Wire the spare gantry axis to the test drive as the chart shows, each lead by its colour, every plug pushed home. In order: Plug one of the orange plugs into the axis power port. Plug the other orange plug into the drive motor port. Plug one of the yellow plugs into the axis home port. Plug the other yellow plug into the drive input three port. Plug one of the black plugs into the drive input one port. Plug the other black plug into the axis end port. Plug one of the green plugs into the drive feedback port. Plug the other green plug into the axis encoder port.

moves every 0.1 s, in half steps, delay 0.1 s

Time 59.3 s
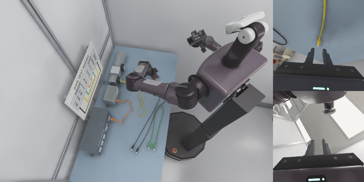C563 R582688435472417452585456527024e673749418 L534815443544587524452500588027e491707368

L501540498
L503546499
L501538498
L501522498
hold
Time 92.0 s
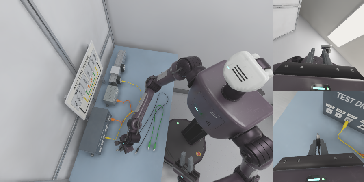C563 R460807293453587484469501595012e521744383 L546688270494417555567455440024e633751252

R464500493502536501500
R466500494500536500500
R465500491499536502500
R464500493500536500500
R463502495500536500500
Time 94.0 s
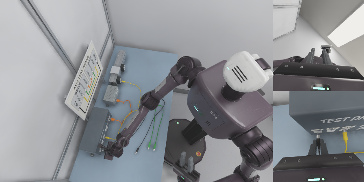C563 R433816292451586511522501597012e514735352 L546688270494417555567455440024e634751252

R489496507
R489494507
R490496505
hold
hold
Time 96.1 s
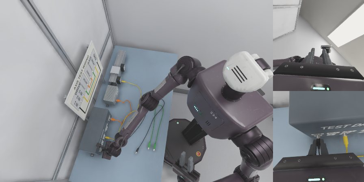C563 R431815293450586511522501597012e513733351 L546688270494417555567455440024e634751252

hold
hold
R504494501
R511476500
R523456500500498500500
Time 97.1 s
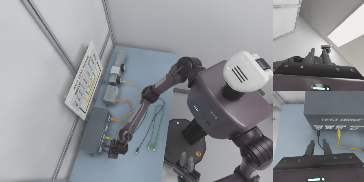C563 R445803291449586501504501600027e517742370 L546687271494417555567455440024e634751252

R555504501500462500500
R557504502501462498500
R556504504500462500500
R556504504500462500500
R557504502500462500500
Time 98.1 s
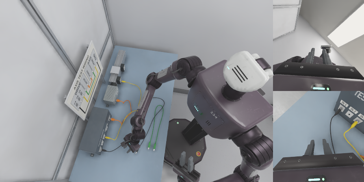C563 R475806292461586468436500577027e522742394 L546688270494417555567455440024e633751252

R558506505500462500500
R556518504500464500500
R550530504500470500500
R532538501500480500500
R513538500
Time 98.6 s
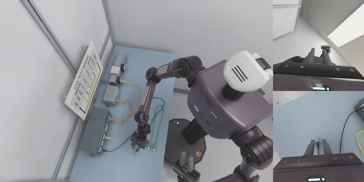C563 R490811293473586458415500553027e522741400 L546687271494417555567455440024e633751252

R504524500
hold
hold
R501498503
R499502502
R501520503
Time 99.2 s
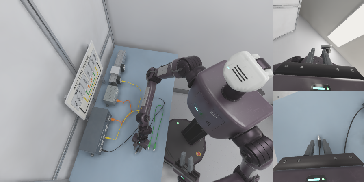C563 R490815293474586457414500552027e523741399 L546687271494417555567455440024e633751252

R501538503
R501544503
R501538503
R503520503
R503506503
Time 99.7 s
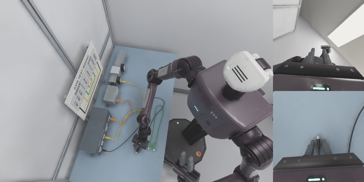C563 R490825293474587457414500552027e524743397 L546688270494417555567455440024e633751252

hold
R501498503500500500473
hold
hold
hold
hold
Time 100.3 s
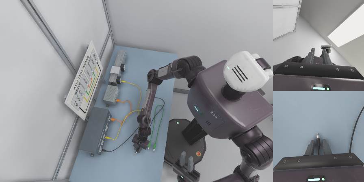C563 R490825293474586457414500552012e524743397 L546688271494417555567455440024e633751252

hold
hold
hold
R502474501
R501448503
R501430513500502500500e488482521
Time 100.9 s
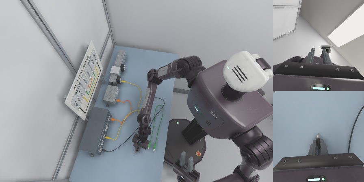C563 R490820293474586457414500552012e524742399 L546688270494417555567455440024e633751252

R501422526501506498500
R496436556500512500500
R496462586500518500500
R496482603500522500500
R495496609500524500500
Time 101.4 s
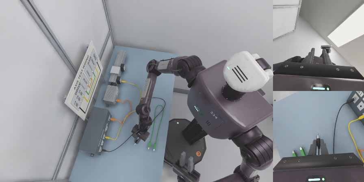C563 R489806311469587461422500563012e525733415 L546688271494417555567455440024e633751252

R495502611500524500500
R495502611500524500500
R495502609500524500500
R495500609500524500500e499418553
R497500610500524500500
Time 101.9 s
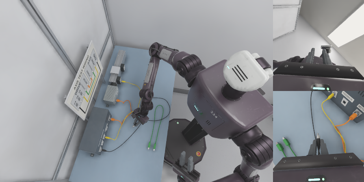C563 R487806341461587469438500579012e528714434 L546688271494417555567455440024e633751252

R497502610500524500500
R497502610500524500500
R497502610501524498500
R495502609503524499500
R495500611502524501500
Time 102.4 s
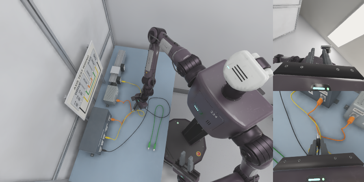C563 R486807372456587479458501591012e526690440 L546687271494417555567455440024e633751252

R497500612500524500500
R499502611500524500500
R499502611502524501500
R497500610502524501500
R497500610500522500500
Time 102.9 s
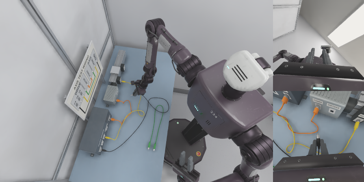C563 R485807403452587490480500598012e522675438 L546687271494417555567455440024e633751252

R499500611500522500500
R499500611502524501500
R497500610502524501500
R499500611500524500500
R499500611500524500500
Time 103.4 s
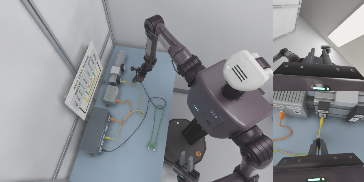C563 R484808434451587500502501600012e521671437 L546687271494417555567455440024e633751252

R497502610502524501500
R495506605502524501500
R487516587500518500500
R473526567500512500500
R470530540502508501500
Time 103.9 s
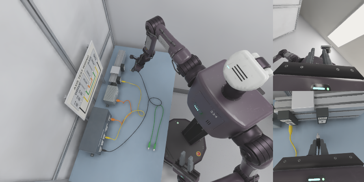C563 R479813461452587510521500598012e523678439 L546687271494417556567455440024e633751252

R472526517
R486514503
R498502499
R503498499500500500500
hold
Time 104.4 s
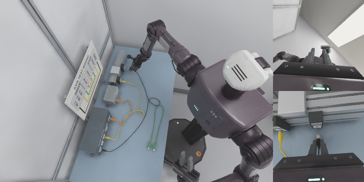C563 R476816462452587511522500598012e525683440 L546688271494417555567455440024e633751252

hold
R493494502
R482490504
R482492504
R487496501
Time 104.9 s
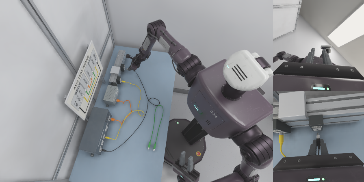C563 R472815463452587511522500598012e525682440 L546687271494417555567455440024e633751252

R491498501
R492498504
R490498503
R491496501
R491496501
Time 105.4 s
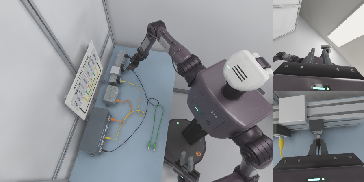C563 R470815463453587510522500598012e525684440 L546687271494417555567455440024e633751252

R493496502
hold
hold
R489496502
R483494504
R476494506
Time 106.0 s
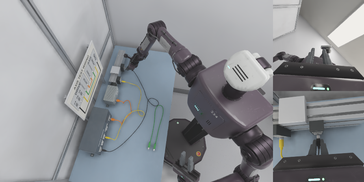C563 R469815463453588510522500598012e525684440 L546687271494417555567455440024e633751252

R472494507
hold
R482494504
R496496500
R507498498
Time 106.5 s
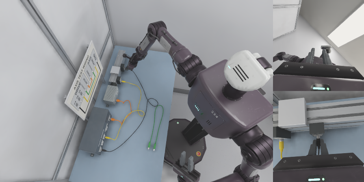C563 R468815464453588510522500598012e525684440 L546687271494417555567455440024e633751252

R509498499
hold
hold
hold
R508498496500500500515
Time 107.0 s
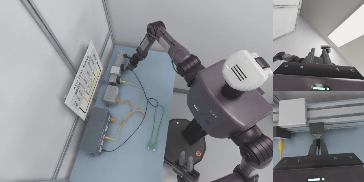C563 R468815463452587511522500598012e525684440 L546687271494417555567455440024e633751252

hold
hold
hold
hold
hold
R504494501
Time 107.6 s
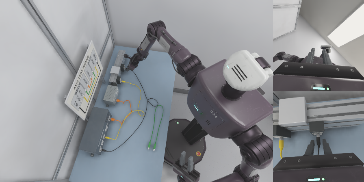C563 R469815463452587511522500598027e525684440 L546687271494417555567455440024e633751252

R511476498
R522456491
R533444468499494502500
R541444441499486502500
R538464416500478500500
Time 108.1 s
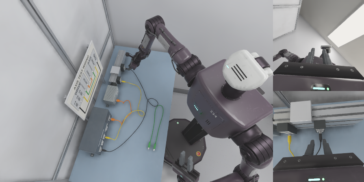C563 R475804456451587508517500599027e522670437 L546687271494417555567455440024e633751252

R532488399500472500500
R526500390500470500500
R524502390500470500500
R524500390499470502500e491502495
R527500388497470501500e494506498
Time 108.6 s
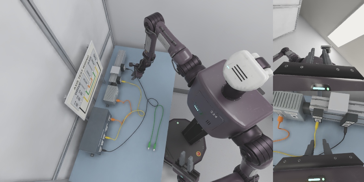C563 R482803427450587495490500599027e520667435 L546687271494417555567455440024e633751252

R529500389500470500500e499512502
R527500388500470500500
R530502392500470500500
R526500390498470499500
R528500391498470499500
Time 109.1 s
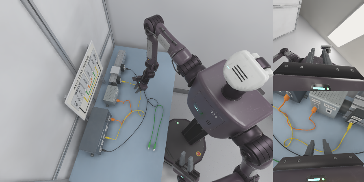C563 R489804397454587481462500592027e521672437 L546687271494417555567455440024e633751252

R529500389500470500500
R529500389500470500500
R528500391499470502500
R529500393499470502500
R528500391498472499500
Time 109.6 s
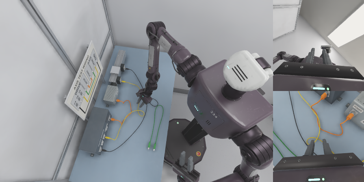C563 R496805367461587469437500578027e525687440 L546687271494417555567455440024e633751252

R528500391498472499500
R530500392500470500500
R530500392500470500500
R530500392500470500500
R530500392500470500500
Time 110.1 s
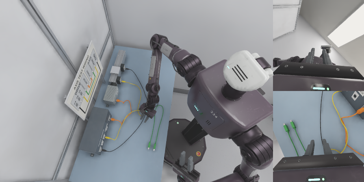C563 R503805337471587459418500557027e531712436 L546687271494417555567455440024e633751252

R529500393500470500500
R529500393500470500500
R529502395500472500500
R527516405498474499500
R524532419498478499500
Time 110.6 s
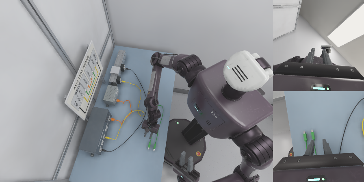C563 R510807308484587453406500533027e531734418 L546687271494417555567455440024e633751252

R516538452500486500500
R506536483
R503522499
hold
hold
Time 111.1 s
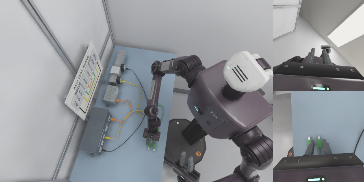C563 R512815301487587452404500527027e531740411 L546687271494417555567455440024e633751252

hold
R500522504
R502544507
R504548506
R501538503
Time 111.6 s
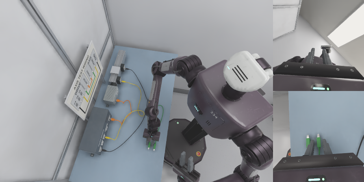C563 R512822302487587452404500527027e532741410 L546688271494417555567455440024e633751252

R501522503
R502506501
hold
R502498501500502500473
hold
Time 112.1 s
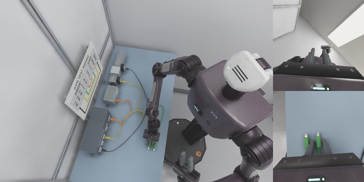C563 R512825302486587452404500527027e533742410 L546688271494417555567455440024e633751252

hold
hold
hold
hold
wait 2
R502494501 L479500509497498503500
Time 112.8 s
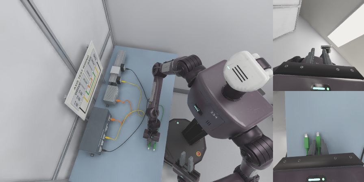C563 R512825302486587452404500528013e533742410 L546688271494417555567455440024e633751252

R502486501 L452504519491496507500
R499480502e490492503 L426508526486492510500
R499478502 L410512530481490510500e409482440
R500472500 L404514534477490511500
R502468501 L404518539477488511500
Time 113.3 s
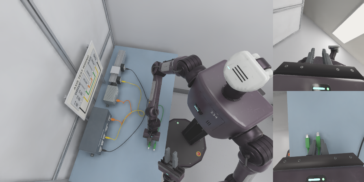C563 R512820302486587452404500528013e531740411 L525690277497425566574454451024e612747238

R503466503 L406526540474488512500
R502464505497498501500 L410532541472490513500
R500464506 L412538542469492514500
R498464510496500500500 L412546542468492516500
R497464514493500502500 L421554541468494516500
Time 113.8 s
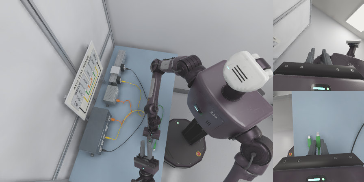C563 R512810303486586450404500527013e530737415 L500700288500444583584455470024e586729225

R496464516490498503500 L431560541467496515500
R497468520489498502500 L445566537466498517500
R493470523488498504500 L458572533466498517500
R493474525488498504500 L467578530468500518500
R493480525486498503500 L477580528468502518500
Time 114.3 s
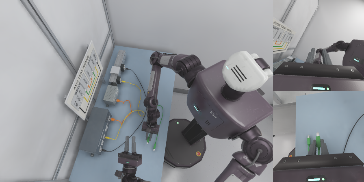C563 R510802309485580441403500526013e530728425 L485720298506472596591463483024e565711227

R493482525486500503500 L489584524467504520500
R493480525485500505500 L500590522469506520500
R493482525485498505500 L509596521469506520500
R493482525486498503500 L519598518469508520500
R493482523486498503500 L527600514471508521500
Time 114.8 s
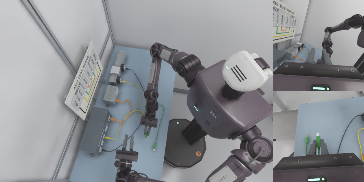C563 R507797316483570431403500524013e531717433 L484746304514503599596477487024e556704235

R494484521488498504500 L534602513473510522500
R495486519490498503500 L543604512474510522500
R496488518491500501500 L546602509474510522500
R497490514491500501500 L549596506477510521500
R498490510493500502500 L547586505480510518500
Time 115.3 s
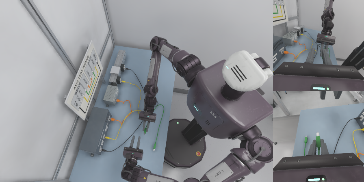C563 R505794321483563424403501523013e530709437 L494774307520530593598494481024e554704237

R499492508495500502500 L539568504486508514500
R502494507 L529546502489506511500
L517522500
hold
hold
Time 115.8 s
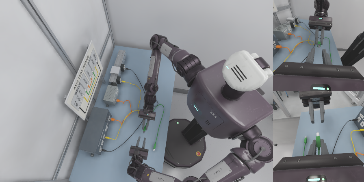C563 R504793323482561423403501523013e530707438 L500785308521538590597500477024e554704238

R503498499 L503498499
hold
hold
R503498499 L504498500
R503498497 L505496498
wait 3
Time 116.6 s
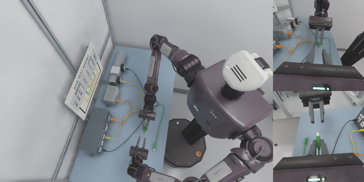C563 R504792323482561423403500523013e530708438 L500785307521539590597500477024e554704237

L507508515
L511516532502500501500
L513516539
L512514537
L510510529
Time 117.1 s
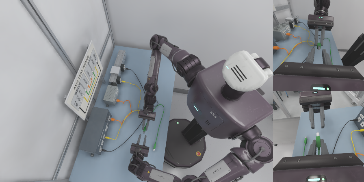C563 R504792323482561423403501523013e530707438 L502788314521538590597500477024e554707240

L510508519
L507504511
L506502507
hold
hold
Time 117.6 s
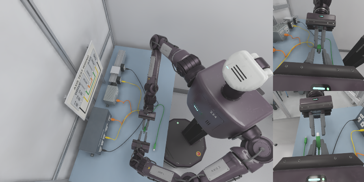C563 R504793323482561423403501523013e530708438 L503790318521538590597500477024e554708242

L503498499500500500476
hold
hold
hold
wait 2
R504498500500500500515
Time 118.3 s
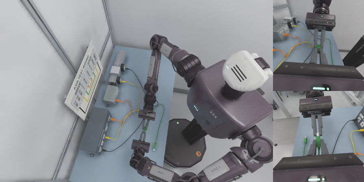C563 R504792323482561423403500523013e530708438 L503790318521538590597500477007e554708242

L502498501
hold
hold
hold
hold
L504498500498498495500
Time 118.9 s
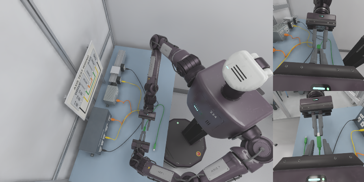C563 R504792323482561423403501523028e530707438 L503790318521538590597500477007e554708242

L504498500491484462500
L503498499484470428500
L503498499480462411500e501522515
L503498499477460406500
L504498500478460404500
